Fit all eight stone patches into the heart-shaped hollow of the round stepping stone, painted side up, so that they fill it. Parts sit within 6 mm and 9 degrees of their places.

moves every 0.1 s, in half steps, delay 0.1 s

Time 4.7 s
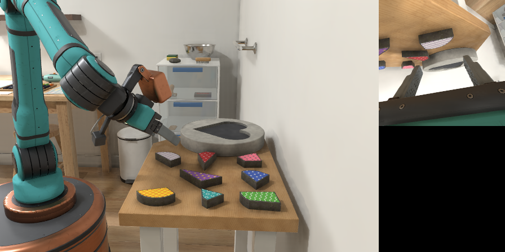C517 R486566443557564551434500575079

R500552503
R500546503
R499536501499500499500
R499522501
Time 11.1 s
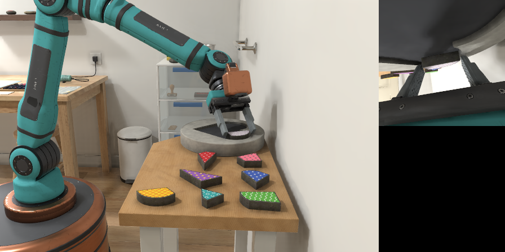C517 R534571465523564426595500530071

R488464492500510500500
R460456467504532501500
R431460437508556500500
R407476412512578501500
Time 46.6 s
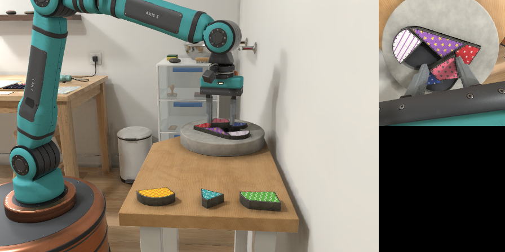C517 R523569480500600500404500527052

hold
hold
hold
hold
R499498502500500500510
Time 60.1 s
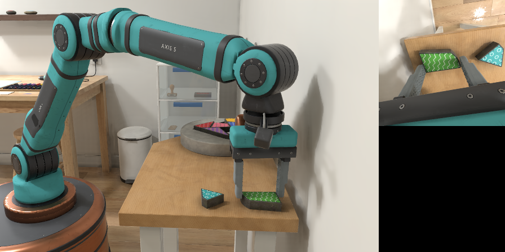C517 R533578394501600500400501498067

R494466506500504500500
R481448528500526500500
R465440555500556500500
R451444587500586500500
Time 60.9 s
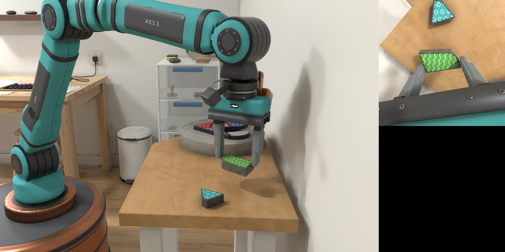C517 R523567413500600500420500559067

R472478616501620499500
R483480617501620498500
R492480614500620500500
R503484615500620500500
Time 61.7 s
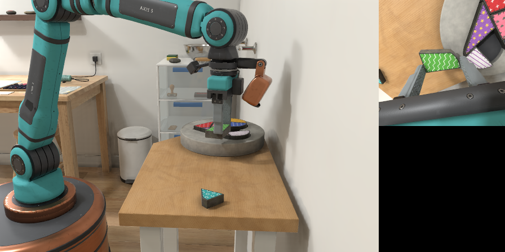C517 R521562450500600499543501590067

R549494606502616499500
R551498593500602500500
R545502577500584500500
R530508551500556500500
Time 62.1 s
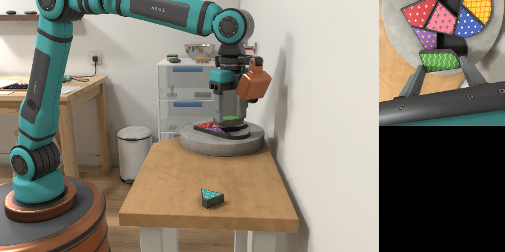C517 R529562467500600500589500546067

R516514527501530498500
R504514512501512498500
R501510504
hold
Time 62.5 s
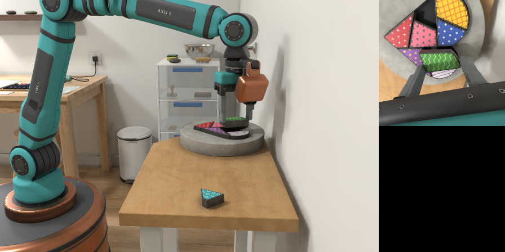C517 R532564472500600500596500529067

hold
R498498501
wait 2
R498498501499500502500
R498502501
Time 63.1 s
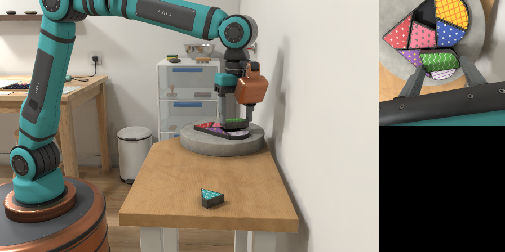C517 R532565472501600500596499529067

R500508500
R500510500
R500512500
R498510501
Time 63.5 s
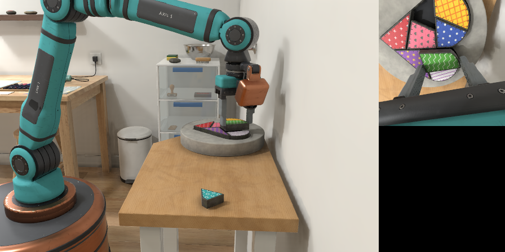C517 R532566472500600500596500529067

R497510503
R497510503
R498510501
R498508501
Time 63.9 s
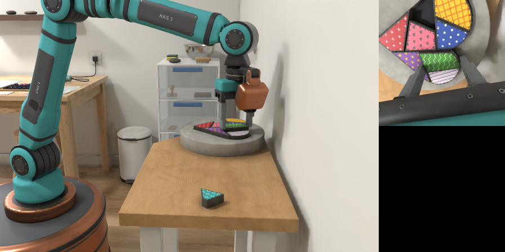C517 R532569472500600500596500529067

hold
hold
hold
R499496502500500500510
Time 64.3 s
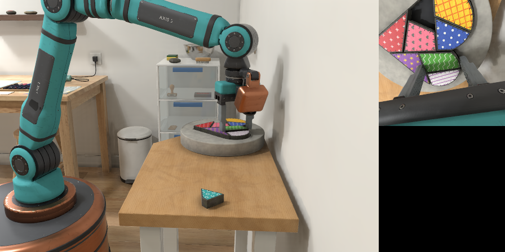C517 R532570472500600500596500529067

R499498502500500500505
hold
hold
R498496501
R498484501
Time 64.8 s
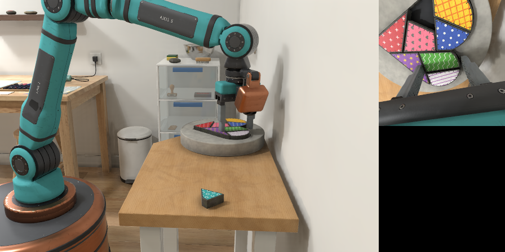C517 R532570472500600500596500529072

R498468499
R488456469500502500500
R476456426500508500500
R464468383500512500500
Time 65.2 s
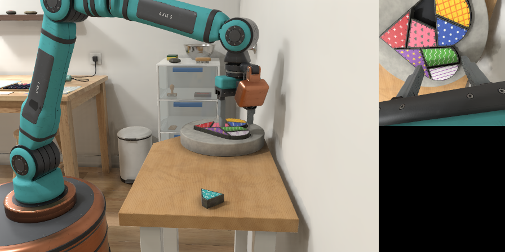C517 R532566470500600500596500528072

R460482357500514500483
R457492350500514500500
R455500347500516500500
R454504348498516500500
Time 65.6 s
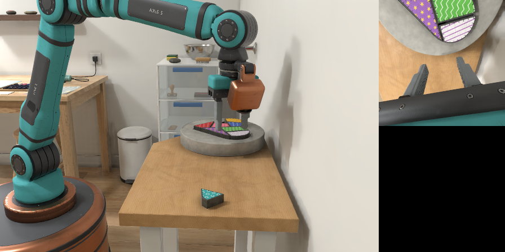C517 R525563447500600501598500521055

R453506348498516500500
R455512348498516500500
R454514347498516500500
R458516358498514500500
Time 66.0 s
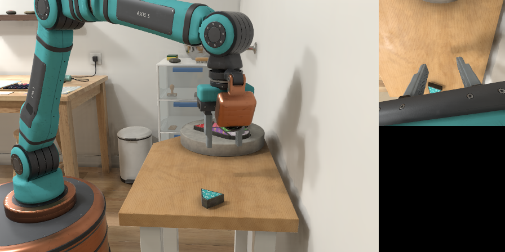C517 R518565421500600500599500511055

R461518371498514500500
R470516399500510500500
R479514426500508500500
R486512455
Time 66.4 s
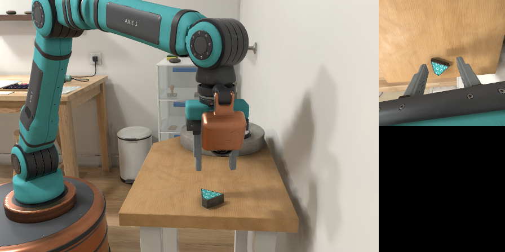C517 R512568400500600501600500504055

R491508478498502500500
R494506490
hold
hold
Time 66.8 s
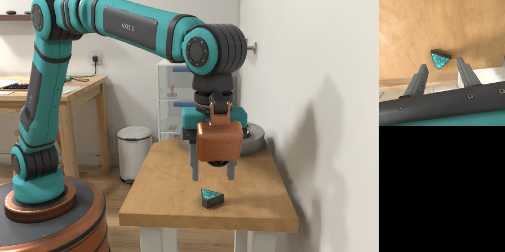C517 R511570396500600500600500503055

hold
hold
R498512502
R498526502
R498538502
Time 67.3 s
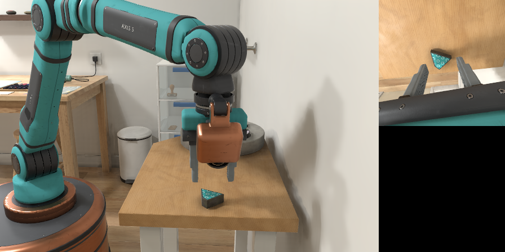C517 R511571396500600500600500503055

R498536502
R498526502
R498516502
R498506502
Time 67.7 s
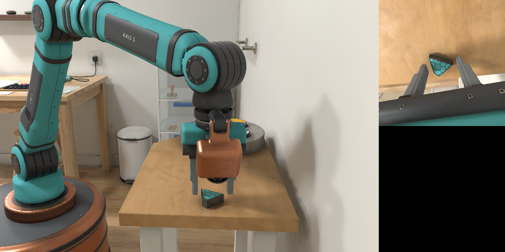C517 R511577396500600500600500503055

R500500502500502500483
R498498502
hold
hold
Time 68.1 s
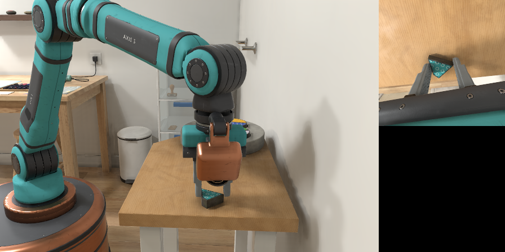C517 R511578396500600500600500502042

R498494502
R498482502500500500495
R500466508
R503450534498508500500
R509440570498518500500
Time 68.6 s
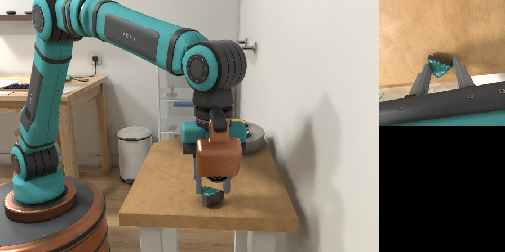C517 R511576396500600500600500502042

R515444612500532500500
R521452640500538500500
R522466655500544500500
R524472660500544500500
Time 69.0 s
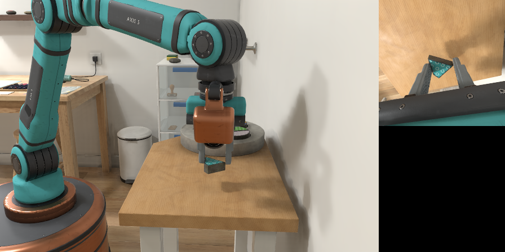C517 R514567414500600500599500484042

R525476662502546500500
R523478661502546499500
R523480663502546499500
R524482663502546499500
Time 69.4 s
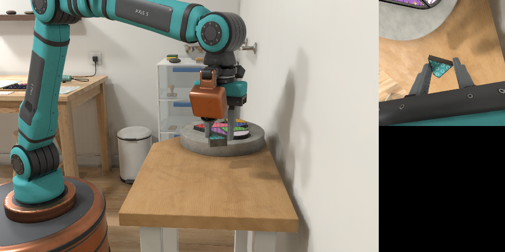C517 R518564440500600499591500459042

R523484665502546499500
R525486663502546499500
R524490662500546500500
R524492656500544500500
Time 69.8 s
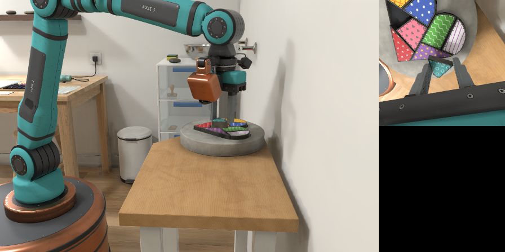C517 R522562467500600499577499436042

R520498637501538501500
R514502610503530500500
R509510572503520500500
R505514538
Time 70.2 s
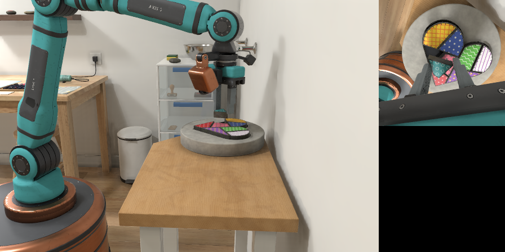C517 R525562487500600499563500422042

R501516516
R501512506
hold
R499500502
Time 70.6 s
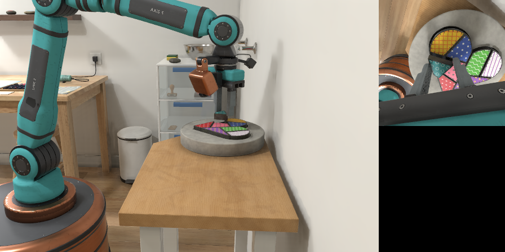C517 R526565492500600500560500420042

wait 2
R499498502
R497502500
R497506500
R497510500
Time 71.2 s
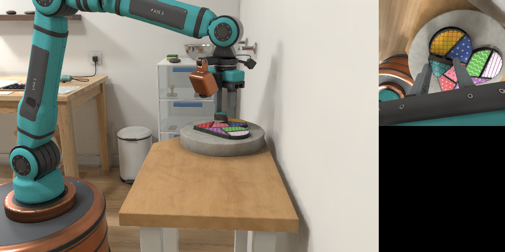C517 R526565492500600500560500420042

R499512502
R499512502
R499512502
R498512503
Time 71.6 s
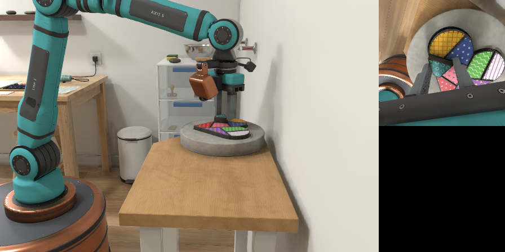C517 R526567491500600500560500420042

R498512503
R498510503
R499504502
hold
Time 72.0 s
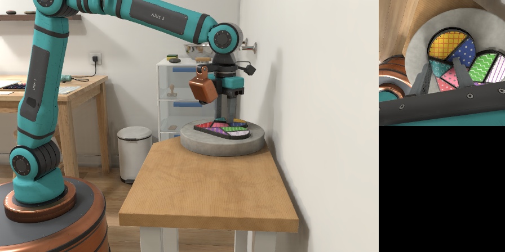C517 R526570492500600500560500420042

hold
R497496500498500499510
R497496500498500499505
hold
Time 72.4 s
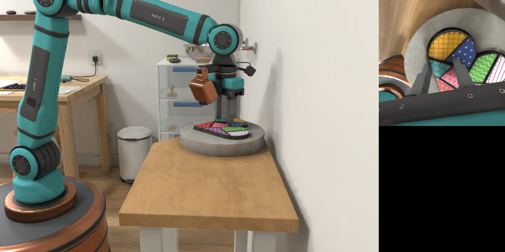C517 R526570492500600500560500420050

R499498502
R499494502
R499478502
R495458504498492503500
R482438507486468515500
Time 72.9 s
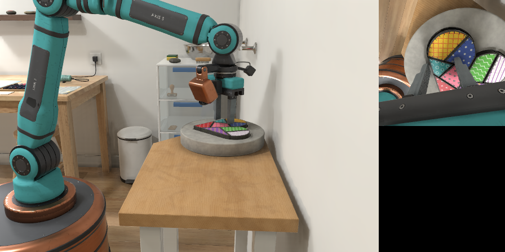C517 R526570491500600500560500420047

R470426513474440525500
R462422515461418532500
R460422514451406533540
R461426512444404526540
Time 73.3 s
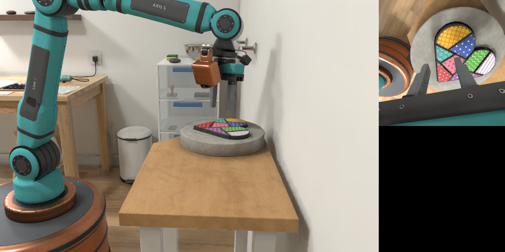C517 R523559493491599487579499438047

R468428512440402521540
R471430514437404510529
R475432516439404503500
R480442518443412496500
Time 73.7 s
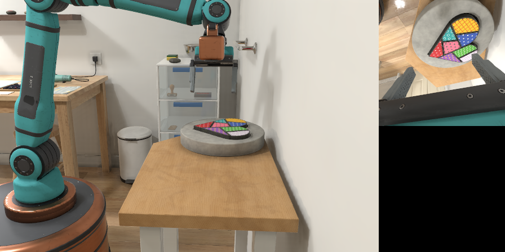C517 R517548495496587452599499490110

R483450517452422490500
R489466514463440490500
R493478510476458491500
R495488507486474492500
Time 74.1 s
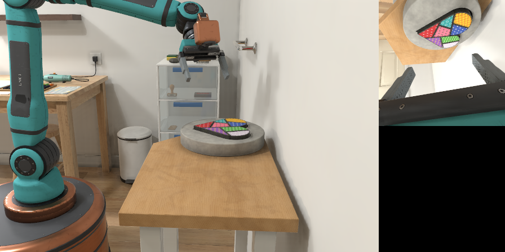C517 R514539497526570433593500536110

R496494505492484494500
hold
hold
hold
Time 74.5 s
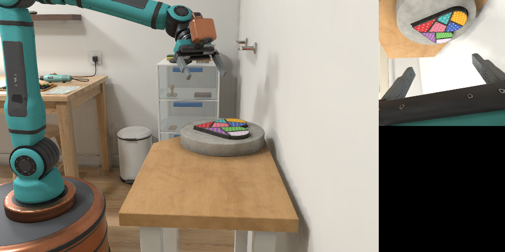C517 R514538498536564432588500547110

hold
hold
hold
R498498499
